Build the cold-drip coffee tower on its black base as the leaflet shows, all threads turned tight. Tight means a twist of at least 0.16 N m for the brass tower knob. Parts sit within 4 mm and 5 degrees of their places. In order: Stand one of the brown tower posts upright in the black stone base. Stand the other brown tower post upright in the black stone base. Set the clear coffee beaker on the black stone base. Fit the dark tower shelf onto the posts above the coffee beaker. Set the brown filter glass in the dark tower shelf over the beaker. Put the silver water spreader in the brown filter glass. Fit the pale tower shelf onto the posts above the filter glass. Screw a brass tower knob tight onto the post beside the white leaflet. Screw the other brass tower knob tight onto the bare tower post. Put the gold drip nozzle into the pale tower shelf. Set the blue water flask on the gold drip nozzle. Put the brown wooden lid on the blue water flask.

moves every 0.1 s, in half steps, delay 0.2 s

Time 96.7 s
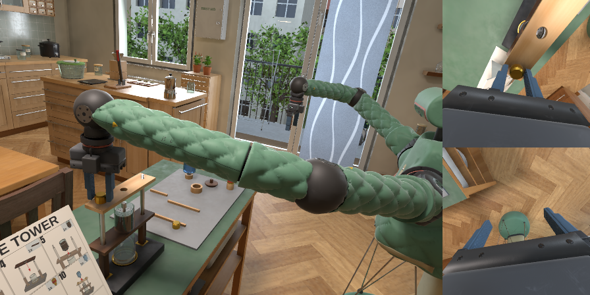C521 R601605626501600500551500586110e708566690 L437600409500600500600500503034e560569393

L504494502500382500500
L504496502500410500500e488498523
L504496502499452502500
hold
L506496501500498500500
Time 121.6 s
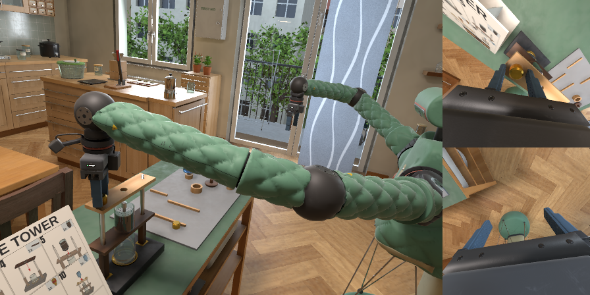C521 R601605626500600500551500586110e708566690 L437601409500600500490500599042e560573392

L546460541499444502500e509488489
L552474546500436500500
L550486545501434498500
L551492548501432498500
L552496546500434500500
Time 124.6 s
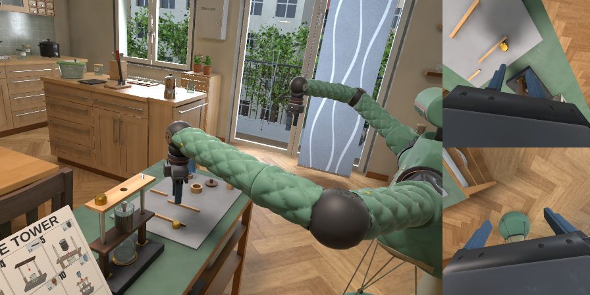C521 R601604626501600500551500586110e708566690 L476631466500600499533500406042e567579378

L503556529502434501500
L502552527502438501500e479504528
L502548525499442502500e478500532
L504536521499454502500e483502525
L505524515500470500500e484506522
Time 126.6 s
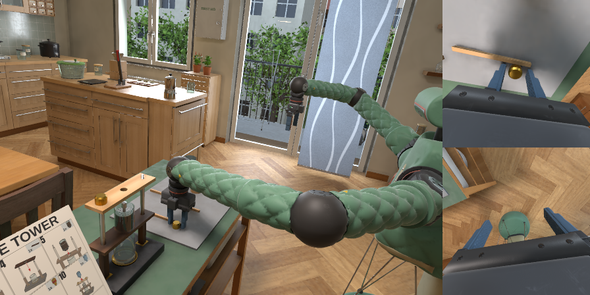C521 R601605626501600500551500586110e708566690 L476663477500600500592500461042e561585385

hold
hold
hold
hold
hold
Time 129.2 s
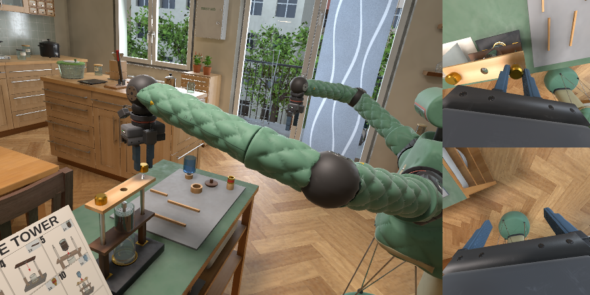C521 R601605626501600500551500586110e708566690 L453596447500600499574500567027e564564390

hold
L504502500500496500500
L504508502500492500500e492498514
L502514501
L504512502
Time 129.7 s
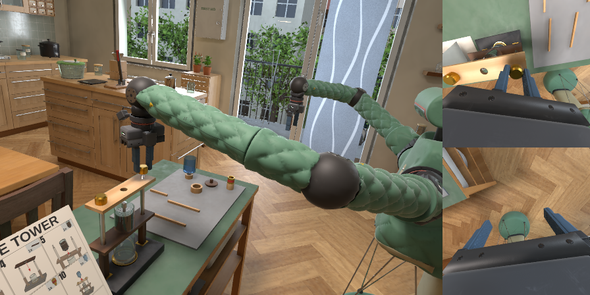C521 R601604626500600500551500586110e708566690 L453597446500600500573500569027e564564390

hold
hold
hold
L504498502500544500500
L504498502500588500500e489506515
L502498501500608500500
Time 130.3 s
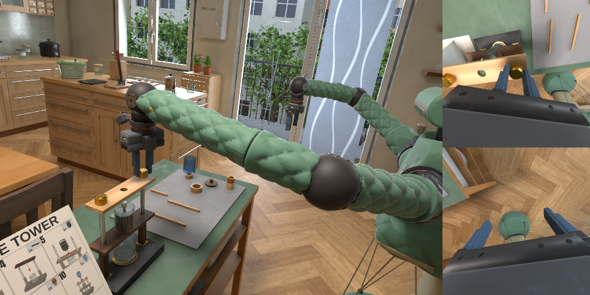C521 R601605626500600500551500586110e708566690 L453600447500600500572500570027e564565389

L502498501500610500500e490508513
L503498499502610501500
L504498500500610500500e491508511
L504498500500610500500
L504498502500610500500e489506515
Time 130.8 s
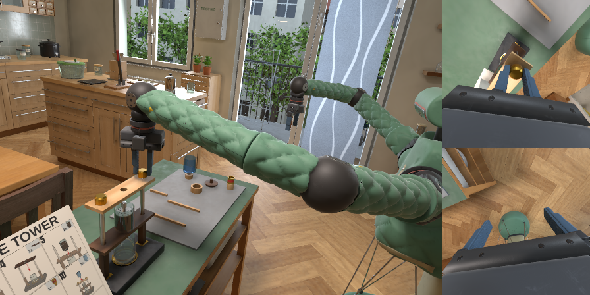C521 R601604626500600500551500586110e708566690 L452600447500600500599500487027e564567389

L502498501500612500500
L502498501500612500500e489504515
L504498500500610500500
L504498500500610500500
L504498502500610500500e490506513
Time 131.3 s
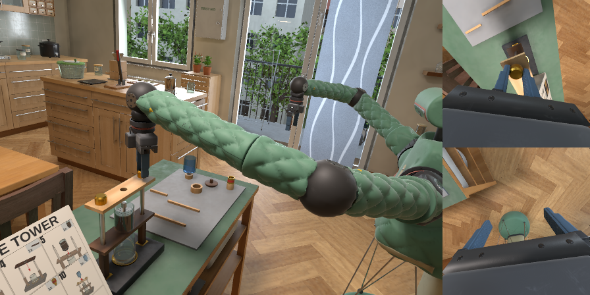C521 R601604626500600500551500586110e708566690 L452600447500600500543500410027e563568389

L502498501500610500500
L504498502500610500500e490506513
L504498502500610500500
L504498502500612500500e489502515
L504498502501608498500
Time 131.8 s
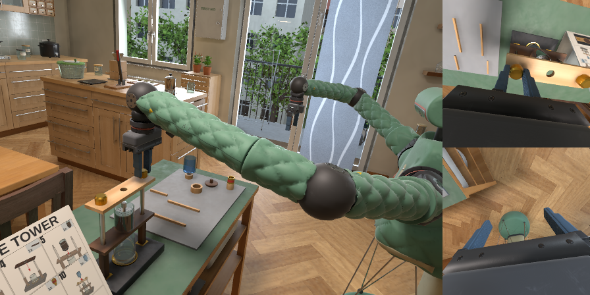C521 R601605626501600500551500586110e708566690 L453600446500600500448500415027e563570388

L504498502500612500500
L504498502500610500500e487504516
L504498502500612500500
L504498502500612500500e489502515
L504498502500612500500
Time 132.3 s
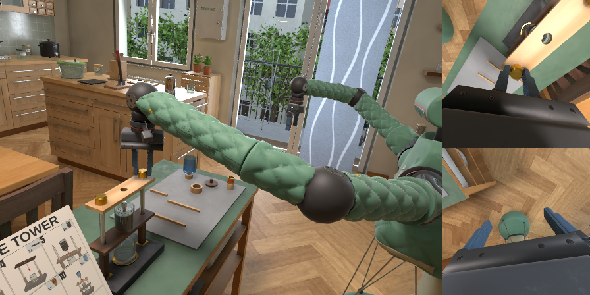C521 R601605626501600500551500586110e708566690 L453600446500600500400500498027e563571388

L504498502500610500500e489502515
L504498502500612500500
L504498502500612500500
L504498502500612500500e489504515
L504498502500604500510
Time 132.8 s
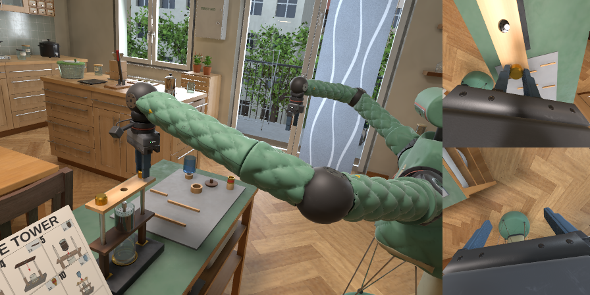C521 R601605626500600500551500586110e708566690 L453600446500600500445500583027e562572388

L504498502500568500507
hold
hold
L504494502500492500500
L504494502500454500500e490492518
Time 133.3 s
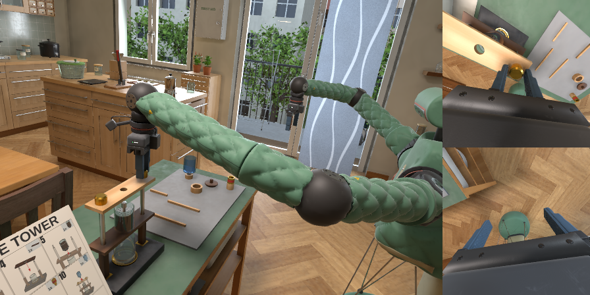C521 R601605626501600500551500586110e708566690 L453600447500600499511500599034e562574388

L504494502500410500500
L504494500500390500500
L502496501499386502500e491496516
L502496501499384502500
L504494502499382502500e494492515
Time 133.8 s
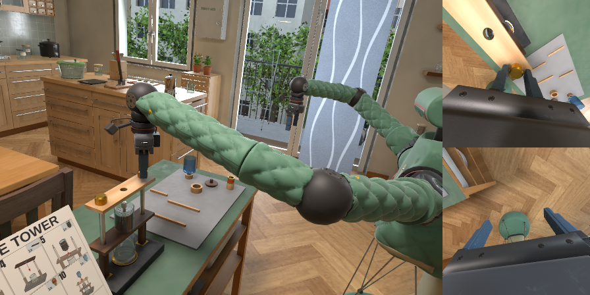C521 R601604626500600500551500586110e708566690 L453600447500600500460500592034e562573388

L504496500500384500500
L504496502502382501500e491492516
L502498501500384500500
L504494500500384500500e491492516
L504494500500386500500
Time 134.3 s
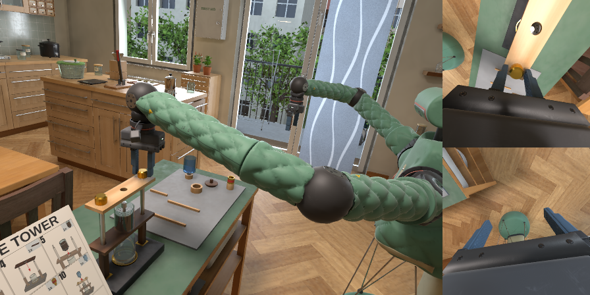C521 R601605626500600500551500586110e708566690 L453600447500600500401500511034e562572388

L504494500499382502500e495494513
L504498502500386500500
L504496502500384500500e493494517
L502496501500386500500
L502494501500386500500e493492517
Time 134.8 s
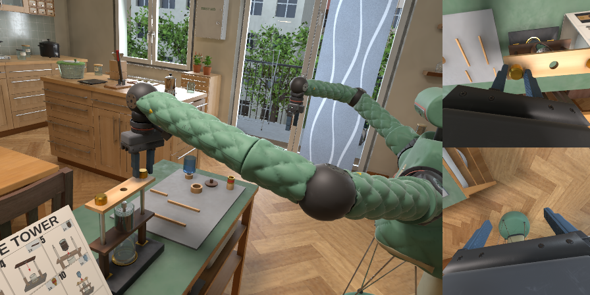C521 R601605626501600500551500586110e708566690 L453600447500600500441500419034e563570388

L504496502500384500500
L504494500499382502500e494492515
L504496500499382502500
L502494501500384500500e492492518
L502496501500384500500
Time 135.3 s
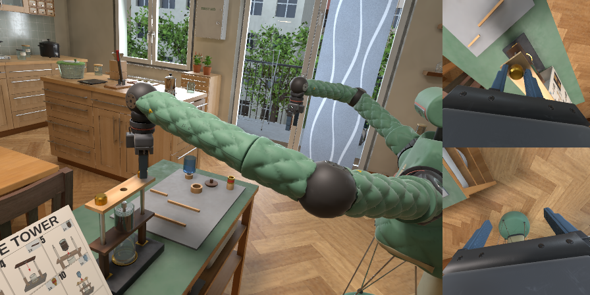C521 R601605626501600500551500586110e708566690 L453600447500600500540499408034e563569388

L504496502499384502500e494492515
L504498500499384502500
L504494500502384501500e494492515
L504494500502384501500
L504494500500390500500e493490517
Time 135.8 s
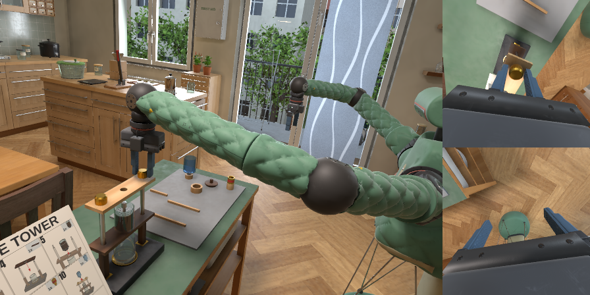C521 R601605626501600500551500586110e708566690 L453600447500600499599500489034e564567389

L502496501500430500500
L502496501499472502500
hold
L504496502500500500483
hold
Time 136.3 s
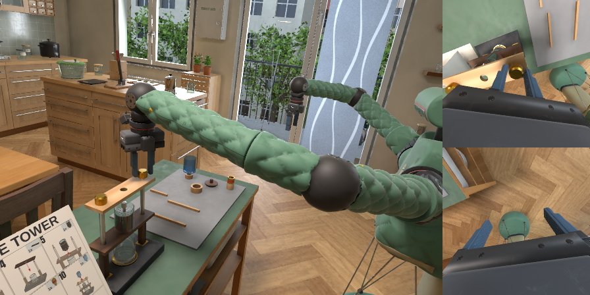C521 R601605626501600500551500586110e708566690 L452600447500600500581500558034e564565389

hold
hold
hold
hold
L504496500500548500500
L504496500500594500500e489506515
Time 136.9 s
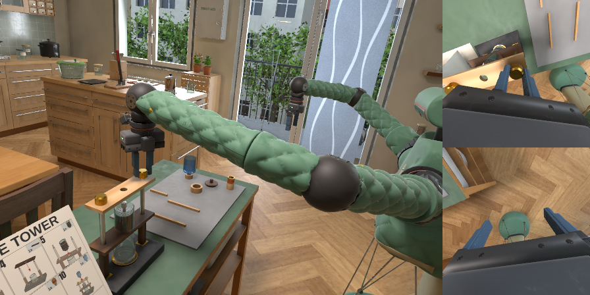C521 R601605626501600500551500586110e708566690 L452600447500600500581500558027e564565389

L504496502500616500500
L504496502500616500500e487506516
L504496502500618500500
L504496502500616500500e487506516
L502496501500614500500
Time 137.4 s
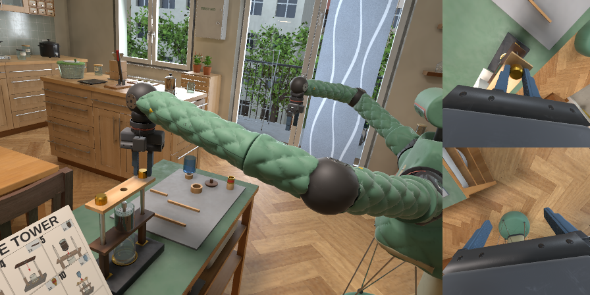C521 R601604626500600500551500586110e708566690 L453600447500600500599500488027e564567389

L502496501500614500500e489506515
L504496500500616500500
L504496502502618501500e490504513
L504496502502618501500
L504496502500616500500
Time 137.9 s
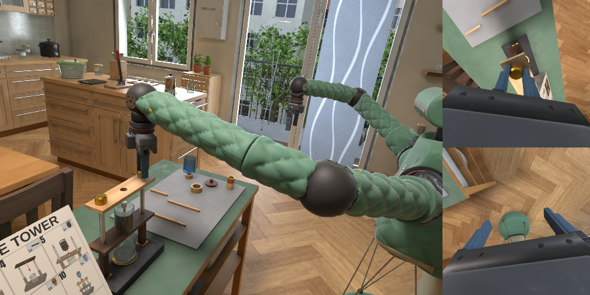C521 R601604626500600500551500586110e708566690 L453600447500600499540499409027e563569388

L504496502500618500500e490506513
L504496502500616500500
L504496502500616500500e489502515
L504496502501618498500
L504496502501616498500e488504517
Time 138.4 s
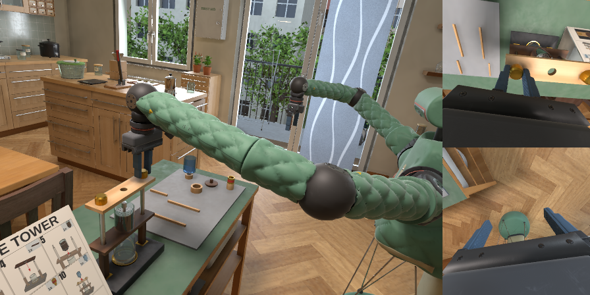C521 R601604626500600500551500586110e708566690 L453600446500600499441499419027e563570388

L504496502501618498500
L504496502500616500500e489504515
L504496502500616500500
L504496502501618498500e488502517
L504496502501616498500
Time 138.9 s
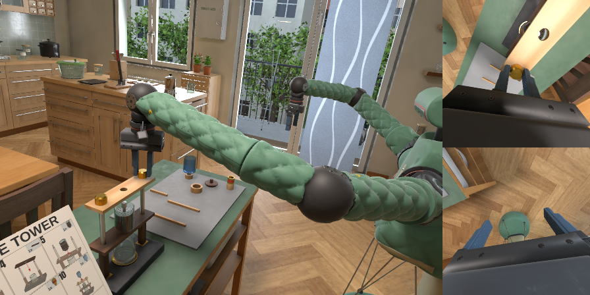C521 R601605626501600500551500586110e708566690 L452600446500600499401500511027e562572388

L504496502500614500500
L504496502500614500500e489504515
L504496502500616500500
L504496502500610500510
L504496502500568500508e489502515
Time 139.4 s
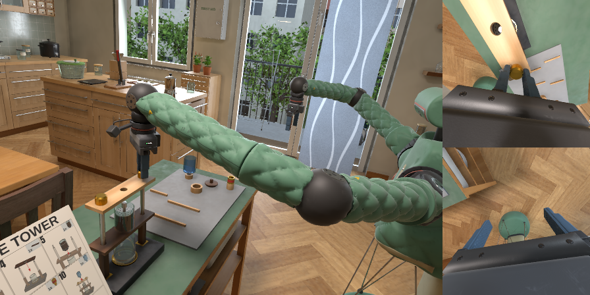C521 R601605626501600500551500586110e708566690 L452601447500600499460501592027e562573388

L504496502500526500500
L504494500
L503496499502492501500
L503496499502452501500
L503496499500410500500e491496516
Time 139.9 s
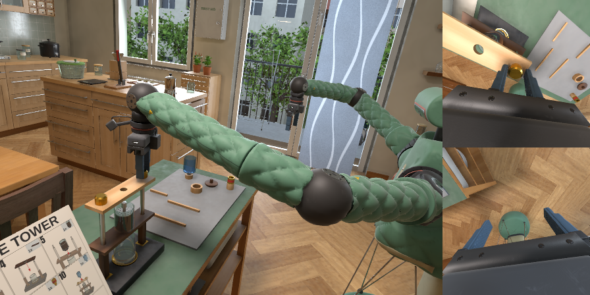C521 R601605626500600500551500586110e708566690 L453600447500600499512501599035e562573388

L504496502500388500500
L504494502500384500500e490494518
L504496502500384500500
L504494502500384500500e493492517
L504496502500384500500
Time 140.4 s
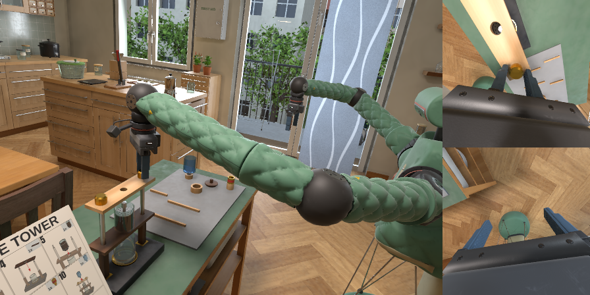C521 R601605626501600500551500586110e708566690 L453601447500600500442500581035e562573388

L503494499500382500500e493492517
L503496499500384500500
L504494502500382500500e490490518
L504496502500384500500
L504494502499384502500
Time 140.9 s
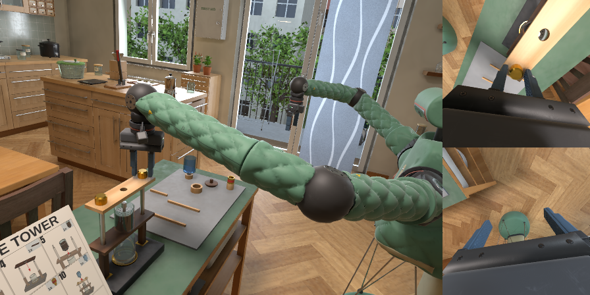C521 R601605626501600500551500586110e708566690 L452600446500600500401500490035e563571388

L504496500500386500500e491496516
L504496502500386500500
L504496502500384500500e493492517
L504496502500384500500
L503494499500382500500e493492517
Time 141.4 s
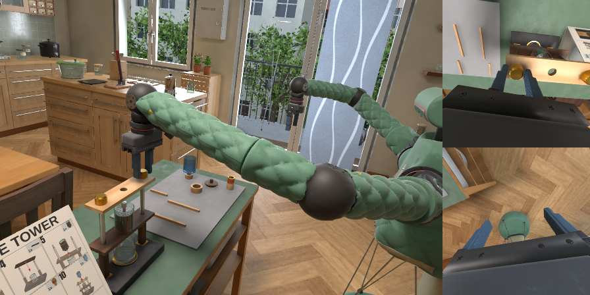C521 R601605626501600500551500586110e708566690 L453600447500600500459500409035e563570388

L503496499500382500500
L504496502499386502500e494492515
L504496502499384502500
L504494502500384500500e493492517
L503496499500384500500
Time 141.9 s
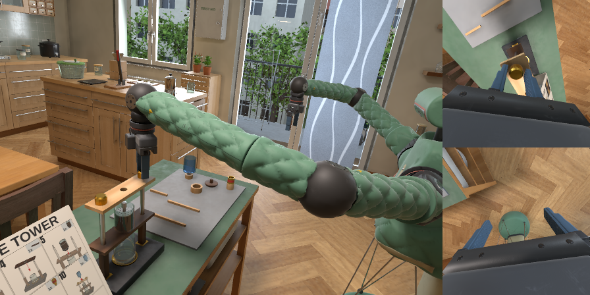C521 R601604626501600500551500586110e708566690 L453601447500600500558500419035e563568388

L503496499500384500500e493492517
L504496500499386502500
L504494500499384502500e494492515
L504496502500392500500
L502496501502430501500
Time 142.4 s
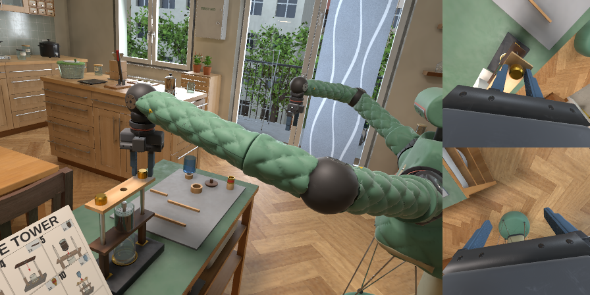C521 R601605626501600500551500586110e708566690 L452600447500600500600500509035e564567389

hold
hold
L504494502500500500483
hold
hold
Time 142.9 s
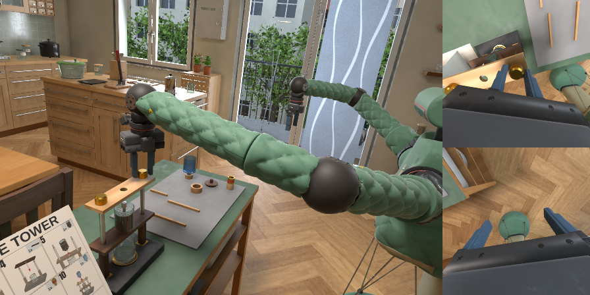C521 R601605626501600500551500586110e708566690 L452601446500600500582500558035e564566389

hold
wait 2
L504496500500546500500e491498516
L504496500500594500500
L504496502500616500500e489506515
L504496502500614500500
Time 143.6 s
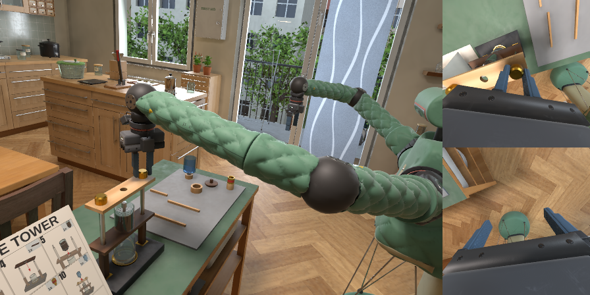C521 R601605626501600500551500586110e708566690 L452601447500600500587500549027e564566389

L504496502500614500500e489506515
L504496502500616500500
L504496502500618500500e489506515
L502496501500616500500
L504496502500616500500e490506513
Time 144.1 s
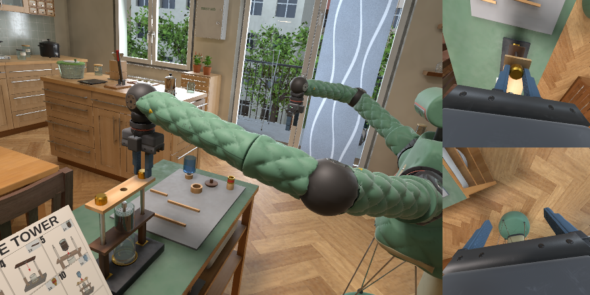C521 R601605626500600500551500586110e708566690 L453601447500600500586500449027e563568389

L504496502500616500500
L504496500502618501500e491504511
L504496502502618501500
L502496501500614500500
L502496501500616500500e488504517
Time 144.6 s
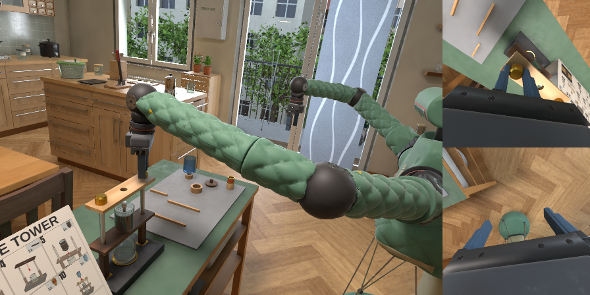C521 R601605626501600500551500586110e708566690 L453601446500600500498500400027e563569388

L504496502500618500500
L504496502500616500500
L504496502500618500500e487504516
L504496502500618500500
L504496502500618500500e489502515
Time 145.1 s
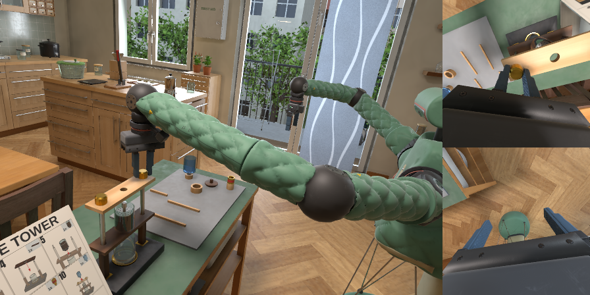C521 R601604626500600500551500586110e708566690 L452601446500600500413500450027e563571388

L504496502500614500500
L504496502500616500500e489504515
L504496502500618500500
L504496502500618500500e489504515
L504496502500618500500
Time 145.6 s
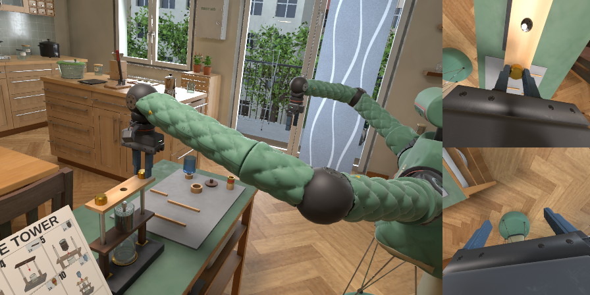C521 R601605626501600500551500586110e708566690 L452601447500600500414500550027e562572388

L504496502500616500500e489502515
L504496502500608500510
L504496502500568500507
L504496500500526500500
hold
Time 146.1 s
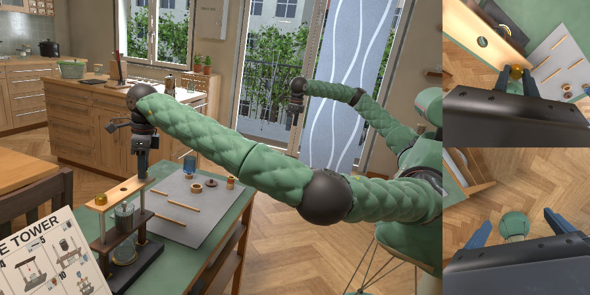C521 R601604626500600500551500586110e708566690 L453601447500600499500501600027e562573388

L503496499502492501500
L502494501502454501500e491494516
L502496501500412500500
L504494502500388500500e490494518
L504496502500384500500
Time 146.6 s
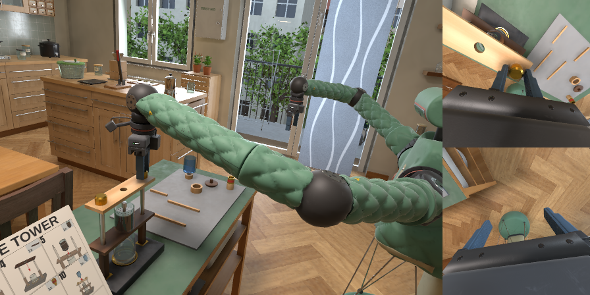C521 R601605626501600500551500586110e708566690 L452601447500600500499500600034e562574388

L504494500500382500500e491494516
L504496502500384500500
L504494502499384502500e494490515
L504498502500384500500
L504494500500384500500
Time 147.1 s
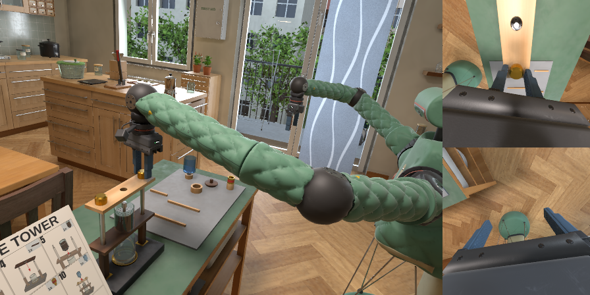C521 R601604626500600500551500586110e708566690 L453601447500600500414500551034e562572388

L503496499500382500500e491496516
L502496501500382500500
L504494502500386500500e493490517
L504496500500386500500
L504494500500382500500e493492517
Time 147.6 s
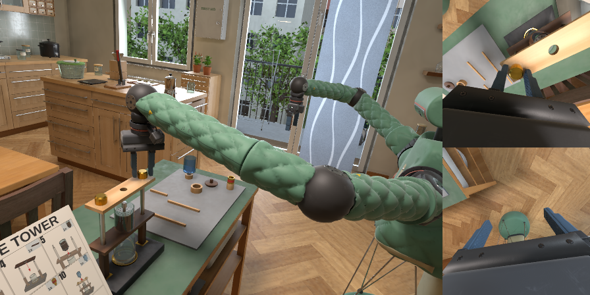C521 R601604626501600500551500586110e708566690 L452601447500600500413500450034e563571388

L504498502500382500500
L502496501500384500500e490494518
L502494501499384502500
L504494502499386502500e494492515
L504496500500386500500
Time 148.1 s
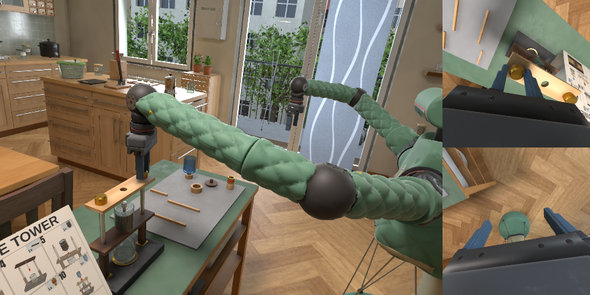C521 R601604626500600500551500586110e708566690 L453601447500600500500500400034e563570388

L504494500500384500500e493492517
L504496502500384500500
L504496502500384500500e493492517
L503498499500382500500
L503494499499382502500e494492515
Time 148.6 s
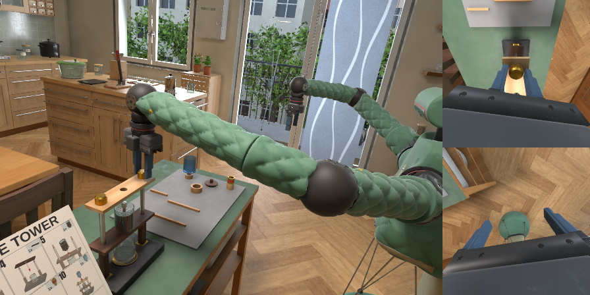C521 R601604626500600500551500586110e708566690 L453601447500600500586500449034e563568389

L504494500499382502500
L504494502499390502500e493490517
L502498501500432500500
L504496502500474500500
hold
